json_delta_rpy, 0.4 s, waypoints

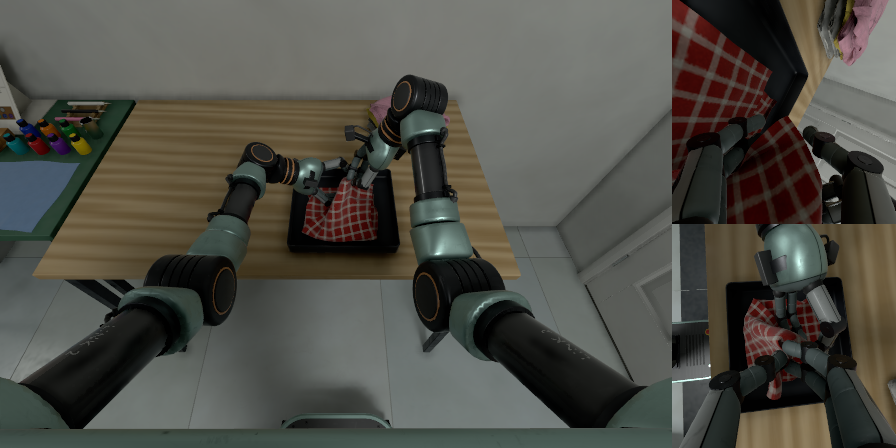R 626 -45 951, 9 40 -91, 100 -5 8, 0, tips 0 -5 142, 12 7 145, -12 6 144. L 671 -29 884, 21 -84 -50, 40 -39 83, 41, tips 0 30 146, 12 -28 147, -12 -29 147. Base. Head 0 54. Camera 128 0 1478, 58 0 -81, 0 -100 0

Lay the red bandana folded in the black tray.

{"right": {"position": {"x": 0.0, "y": 0.2, "z": 0.0}, "thumb": {"thumb_x": 0.0, "thumb_y": 18.5, "thumb_z": -11.1}, "index": {"index_x": 0.0, "index_y": -16.7, "index_z": -8.2}, "middle": {"middle_x": 0.0, "middle_y": -15.4, "middle_z": -7.8}}, "left": {"position": {"x": 0.5, "y": 2.9, "z": 11.0}, "rotation": {"roll": -0.5, "pitch": 0.0, "yaw": -0.5}, "grip": 0.27, "thumb": {"thumb_x": 0.0, "thumb_y": -3.9, "thumb_z": 0.0}, "index": {"index_x": 0.0, "index_y": 3.9, "index_z": 0.0}, "middle": {"middle_x": 0.0, "middle_y": 4.1, "middle_z": 0.0}}, "base": {"forward": -0.2, "left": 0.0, "turn_left": 0.0}, "head": {"pan": 0.0, "tilt": -0.1}}
